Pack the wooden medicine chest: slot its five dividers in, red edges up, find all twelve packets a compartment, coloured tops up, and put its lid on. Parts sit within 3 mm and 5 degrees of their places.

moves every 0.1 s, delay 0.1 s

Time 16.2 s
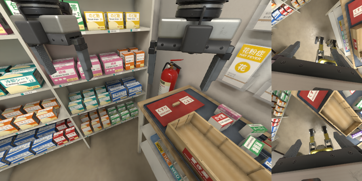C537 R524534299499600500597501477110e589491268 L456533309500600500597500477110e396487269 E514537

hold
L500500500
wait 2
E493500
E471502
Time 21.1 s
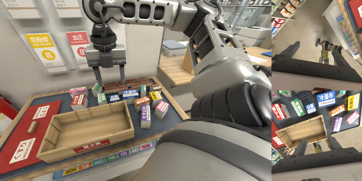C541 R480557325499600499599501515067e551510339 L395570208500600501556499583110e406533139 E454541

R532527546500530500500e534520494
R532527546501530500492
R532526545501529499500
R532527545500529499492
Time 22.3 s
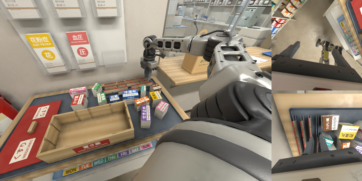C541 R520592386500600499546499411020e570527336 L395571208500600500556500583110e406534139 E454541

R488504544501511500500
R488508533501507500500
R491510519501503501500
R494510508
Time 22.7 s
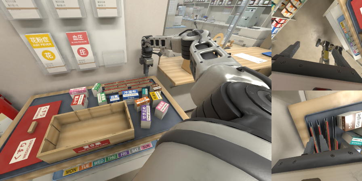C541 R517596405501600499529499404020e551528343 L395571208500600500556500583110e406534139 E454541

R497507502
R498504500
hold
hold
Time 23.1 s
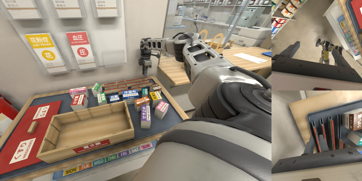C541 R516599407500600500529500404020e547530343 L395571208500600500556500583110e406534139 E454541

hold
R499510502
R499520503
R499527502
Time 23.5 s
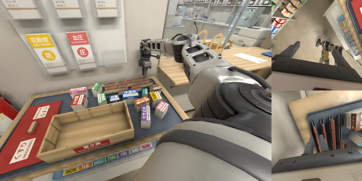C541 R516602407500600500529500404020e546531344 L395571208500600500556500583110e406534139 E454541

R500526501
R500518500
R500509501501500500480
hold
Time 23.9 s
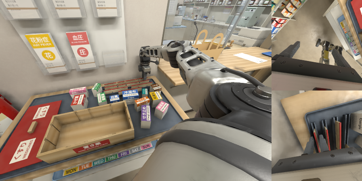C541 R516611408500600500529500404017e543536344 L395571208500600500556500583110e406534139 E454541

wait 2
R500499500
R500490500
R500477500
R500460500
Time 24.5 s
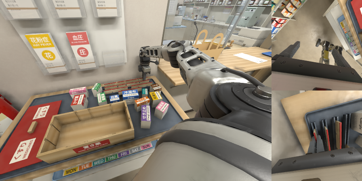C541 R516610408500600501529501404003e544536344 L395571208500600500556500583110e406534139 E454541

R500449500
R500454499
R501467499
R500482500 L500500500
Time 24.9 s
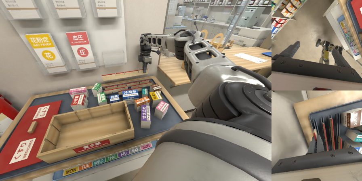C541 R516589408500600501529501404003e548526343 L395571208500600500556500583110e406534139 E454541

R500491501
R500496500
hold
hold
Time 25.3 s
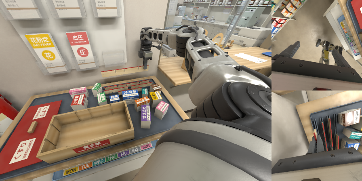C541 R516586408500600501529501404003e548525343 L395571208500600500556500583110e406534139 E454541

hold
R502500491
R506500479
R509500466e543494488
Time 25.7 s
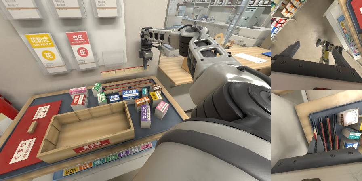C541 R516586405500600501529501404003e550525343 L395571208500600500556500583110e406534139 E454541

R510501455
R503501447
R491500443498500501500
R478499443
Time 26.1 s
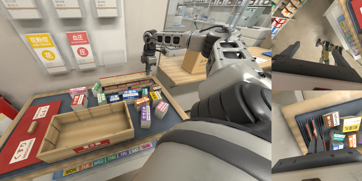C541 R518586385500600501529501404003e569525336 L395571208500600500556500583110e406534139 E454541

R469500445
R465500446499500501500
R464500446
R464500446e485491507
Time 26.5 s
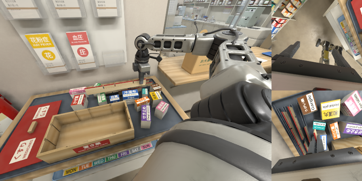C541 R504585359498600500529501404003e573526335 L395571208500600500556500583110e406534139 E454541

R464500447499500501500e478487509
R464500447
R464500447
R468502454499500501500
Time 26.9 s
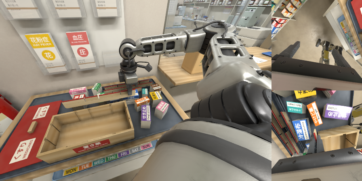C541 R490585338498600500529500404003e565522338 L395571208500600500556500583110e406534139 E454541

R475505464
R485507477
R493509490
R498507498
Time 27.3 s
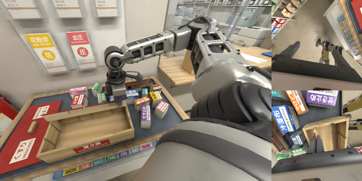C541 R481588325497600499529500404003e552519341 L395571208500600500556500583110e406534139 E454541

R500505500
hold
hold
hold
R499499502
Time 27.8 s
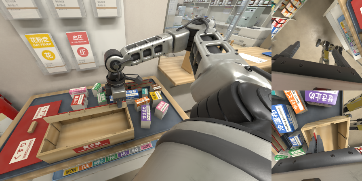C541 R481589325497600499529500404003e551520342 L395571208500600500556500583110e406534139 E454541

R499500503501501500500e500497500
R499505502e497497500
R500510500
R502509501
